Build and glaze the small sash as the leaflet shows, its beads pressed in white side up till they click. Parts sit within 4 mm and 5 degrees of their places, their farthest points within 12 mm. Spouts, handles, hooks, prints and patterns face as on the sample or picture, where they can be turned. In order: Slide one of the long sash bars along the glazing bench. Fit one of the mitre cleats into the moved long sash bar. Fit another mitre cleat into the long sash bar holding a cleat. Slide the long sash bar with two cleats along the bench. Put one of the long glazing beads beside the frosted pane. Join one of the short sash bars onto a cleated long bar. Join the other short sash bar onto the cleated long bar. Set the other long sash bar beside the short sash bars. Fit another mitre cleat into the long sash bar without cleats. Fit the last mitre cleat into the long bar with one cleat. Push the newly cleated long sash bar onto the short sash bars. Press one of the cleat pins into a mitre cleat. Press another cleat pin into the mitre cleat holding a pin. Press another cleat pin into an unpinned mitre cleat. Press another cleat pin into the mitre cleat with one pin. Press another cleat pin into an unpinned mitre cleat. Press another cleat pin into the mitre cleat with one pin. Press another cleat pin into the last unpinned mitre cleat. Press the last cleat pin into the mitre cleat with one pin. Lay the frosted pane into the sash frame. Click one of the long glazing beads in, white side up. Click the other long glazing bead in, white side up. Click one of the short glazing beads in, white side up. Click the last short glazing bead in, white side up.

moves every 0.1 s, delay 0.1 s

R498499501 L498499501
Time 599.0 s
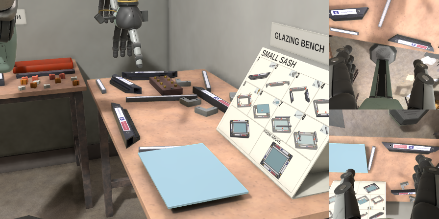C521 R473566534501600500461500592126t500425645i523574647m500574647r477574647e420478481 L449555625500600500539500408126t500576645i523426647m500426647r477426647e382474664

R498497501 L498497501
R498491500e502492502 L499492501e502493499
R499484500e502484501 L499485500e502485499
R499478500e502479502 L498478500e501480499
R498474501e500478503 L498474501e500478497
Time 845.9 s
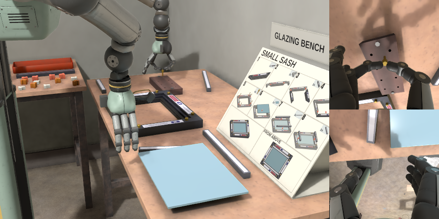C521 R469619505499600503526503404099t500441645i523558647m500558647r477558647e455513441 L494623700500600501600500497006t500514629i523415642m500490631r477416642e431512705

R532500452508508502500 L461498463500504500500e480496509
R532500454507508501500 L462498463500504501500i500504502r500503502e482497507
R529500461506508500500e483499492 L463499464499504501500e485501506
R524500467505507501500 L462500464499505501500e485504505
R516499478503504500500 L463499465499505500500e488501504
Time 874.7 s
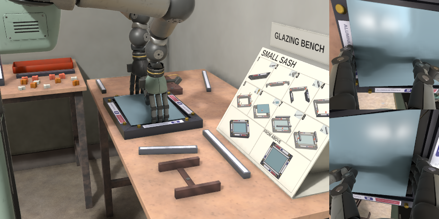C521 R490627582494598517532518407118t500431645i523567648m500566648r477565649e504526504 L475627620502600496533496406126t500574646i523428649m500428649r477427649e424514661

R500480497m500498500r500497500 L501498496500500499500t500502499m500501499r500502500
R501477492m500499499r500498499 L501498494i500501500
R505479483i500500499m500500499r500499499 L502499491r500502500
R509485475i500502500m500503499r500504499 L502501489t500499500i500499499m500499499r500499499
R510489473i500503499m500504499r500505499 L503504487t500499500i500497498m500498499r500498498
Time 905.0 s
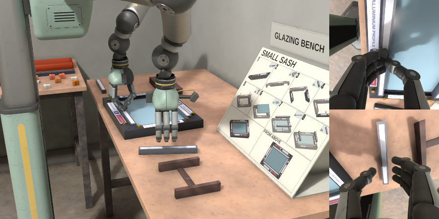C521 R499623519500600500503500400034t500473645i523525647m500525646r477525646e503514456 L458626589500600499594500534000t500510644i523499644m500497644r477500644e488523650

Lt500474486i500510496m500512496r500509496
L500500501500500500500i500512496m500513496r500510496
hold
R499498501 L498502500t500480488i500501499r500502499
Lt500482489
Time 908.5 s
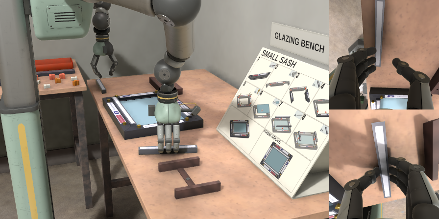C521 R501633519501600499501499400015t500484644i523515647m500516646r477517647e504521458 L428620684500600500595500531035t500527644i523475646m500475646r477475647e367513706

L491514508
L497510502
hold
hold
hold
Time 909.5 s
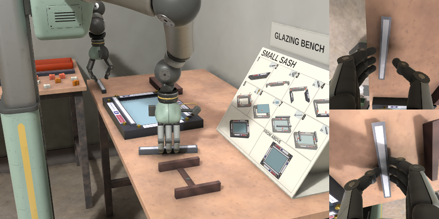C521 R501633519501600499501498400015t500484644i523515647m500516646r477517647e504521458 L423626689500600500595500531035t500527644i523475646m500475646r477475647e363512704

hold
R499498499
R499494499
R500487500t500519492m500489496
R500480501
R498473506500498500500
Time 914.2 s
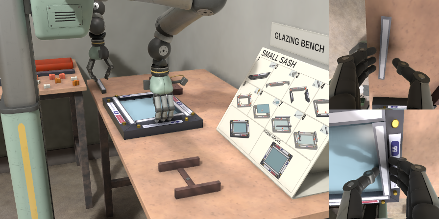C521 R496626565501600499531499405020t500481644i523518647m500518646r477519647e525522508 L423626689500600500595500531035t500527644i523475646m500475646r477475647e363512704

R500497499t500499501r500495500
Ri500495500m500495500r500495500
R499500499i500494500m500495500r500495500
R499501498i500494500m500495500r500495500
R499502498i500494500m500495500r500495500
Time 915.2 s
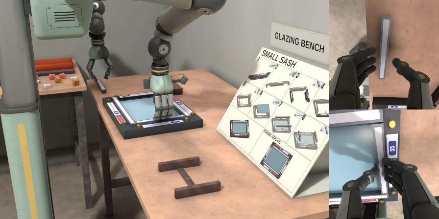C521 R496625564501600499531498405009t500479645i523504646m500506646r477506646e525521508 L423625689500600500595500531035t500527644i523475646m500475646r477475647e363512704

R498516499t500526487i500489495m500490495r500490495
Rt500523489m500491497r500491497
Rt500519491i500495498r500495499
R500513494m500493499
hold
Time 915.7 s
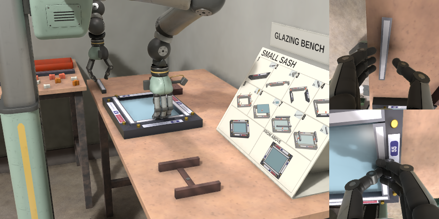C521 R496626566501600500531500405000t500489641i523493641m500502642r477495641e525522507 L423626689500600500595500531035t500527644i523475646m500475646r477475647e364512705

R500511495t500517492
R500503497t500510496i500508503m500500501r500507502
R500495500t500496501i500521505m500513504r500518504 L500500499
R499494501t500485503i500527505m500517504r500523505 L499507497
Rt500484503i500520503r500519503 L497514496501500500500e514496507
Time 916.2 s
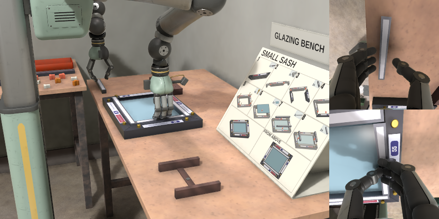C521 R496626566501600499531499405000t500490641i523500643m500505643r477502643e525522508 L423626689500600500595500531035t500527644i523475646m500475646r477475647e364513705

Rt500487503i500516502m500513502r500516502 L498516496e517495510
L499513497i500501500m500502500r500502500e515498507
L500508499t500496500i500505500m500505500r500505500e510500504
Rr500502500 L500503499e505500502
Li500505500m500505500r500505500e505498502
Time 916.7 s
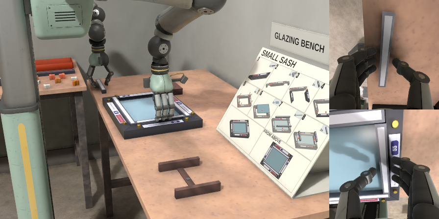C521 R496625566501600499531499405032t500474645i523524647m500524647r477524647e526521509 L423633688500600501595500531032t500527644i523476646m500476646r477477647e370511708

L499500499t500496500i500505500m500505500r500505500
L499501499i500505500m500505500r500505500
Lt500496501i500505500m500505500r500505500
Lt500496501i500505500m500505500r500505500
Lt500496500i500505500m500505500r500505500
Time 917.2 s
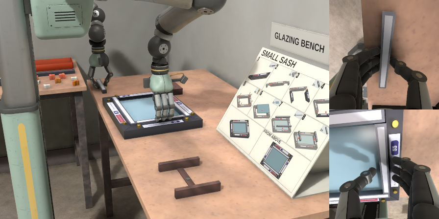C521 R496625566501600499531499405033t500474645i523525647m500524647r477525647e525521509 L423634688500600501595500531019t500521645i523484647m500484647r477485647e371511708

Lt500499500i500501500m500501500r500501500
Lt500492497i500503498m500503498r500504498
Lt500484494i500507497m500507497r500508497
L499498499t500478490i500511496m500511496r500511496
L499494499
L499486499i500511496m500511496r500512496
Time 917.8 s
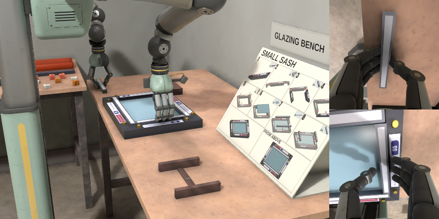C521 R496625566501600499531499405033t500474645i523525647m500524647r477525647e525521509 L423633688500600501595500531015t500519645i523486646m500486646r477486647e371511708

L500477497500498500500
L506471492500494500500r500512495
L513469485500489500500
L523479474500480500500
L532491465500472500500
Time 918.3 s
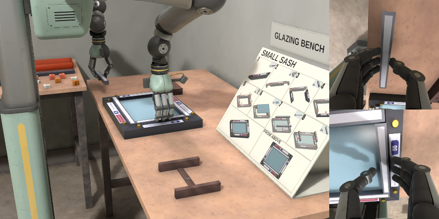C521 R496625566501600499531499405033t500474645i523525647m500524647r477525647e525521509 L427620684500600501590500543015t500518644i523486646m500486646r477486647e371510708

L536498460500468501500
L537499459500467501500
L537499458500466500500
L537499458500466499500e579513500
L537499458500466500500e580511493
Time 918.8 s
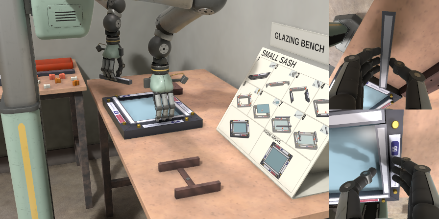C521 R496625566501600499531499405033t500474645i523525647m500524647r477525647e526521509 L445619664500600500556500583015t500518644i523486646m500486646r477486647e402517715

L538499458500465500500e578510485
L537499458500466500500e572508479
L535499460500468499500e567500473
L530499465500472499500e557493473
L525498471500477499500e545490475
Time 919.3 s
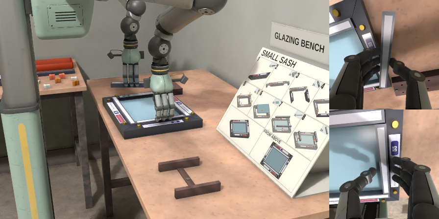C521 R496625566501600499531499405033t500474645i523525647m500524647r477525647e526521509 L465620642500600500497500600015t500518644i523486646m500486646r477486647e443521706

L517499480500483499500e529494482
L510499488499489500500e515498488
L504499495499495500500
hold
hold
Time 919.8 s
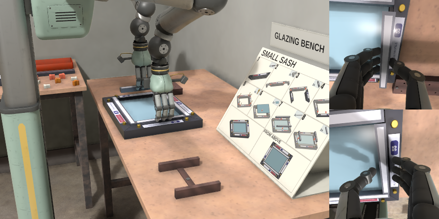C521 R496625566501600499531499405033t500474645i523525647m500524647r477525647e526521509 L474619632500600500470500595015t500518644i523486646m500486646r477486647e457518697

hold
L495502497501499498500
L492505494502498496500
L492510495502499496500
L494512497502499497500
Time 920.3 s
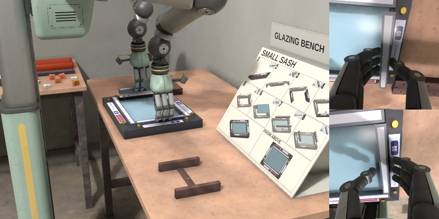C521 R496625566501600499531499405033t500474645i523525647m500524647r477525647e526521509 L472621631503600501468500595015t500518644i523486646m500486646r477486647e458519696

L493509497501499498500
L493504497
L496503498499500503500
L499504499498500506500
L500505501
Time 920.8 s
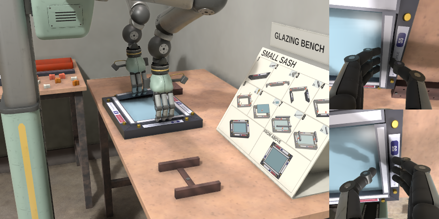C521 R496625566501600499531499405033t500474645i523525647m500524647r477525647e526521509 L470625630503600501467500594015t500518644i523486646m500486646r477486647e459524695

L500506501
L500504502500500500500
L499501503
Lt500481492i500512495m500512495
L499499501
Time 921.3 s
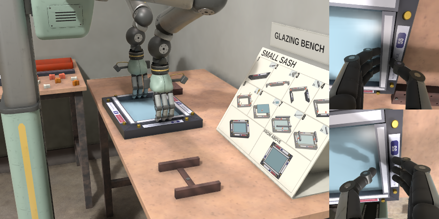C521 R496625566501600499531499405033t500474645i523525647m500524647r477525647e526521509 L470628631500600501467500594015t500518644i523486646m500486646r477486647e457524696

hold
hold
Lt500485494i500509497m500509497r500510496
Lt500495498i500503499m500503499r500503499
L499498499t500501500i500499500m500499500r500499500
hold
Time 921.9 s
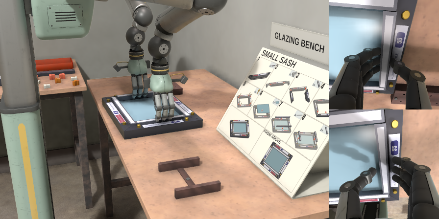C521 R496625566501600499531499405033t500474645i523525647m500524647r477525647e526521509 L470628631501600501467500594016t500519644i523486646m500486647r477486647e457524696

L499499500i500499500m500499500r500499500
L499499500t500501500i500499500m500499500r500499500
L499495500t500502500i500498500m500498500r500498500
L499491501t500501500i500502500m500502500r500503499
L499492501i500505500m500505500r500506499
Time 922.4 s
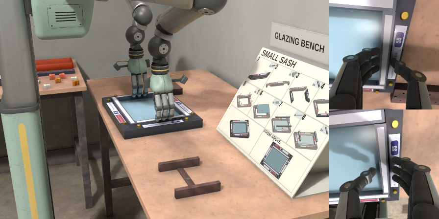C521 R496625566501600499531499405033t500474645i523525647m500524647r477525647e526521509 L470626632501600501467500594021t500521645i523483647m500483647r477483647e457524696

L499496500r500506500
Li500505500m500505500r500505500
L499501499i500505500m500506500r500505500
L499502499i500505500m500506500r500505500
L499502499i500505500m500506500r500505500
